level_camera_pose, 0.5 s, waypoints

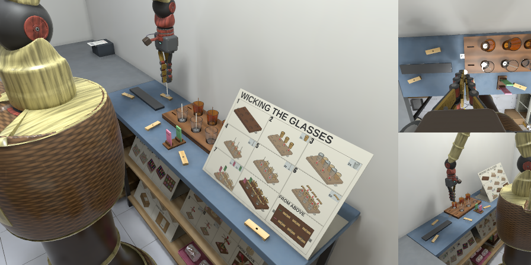R -126 488 1108, -1 100 1, 61 1 -79, 1. Camera 666, 0 57 82, 100 -1 0
R469622527499600501561501421001

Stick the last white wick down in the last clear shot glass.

R500616488500600500561500421000
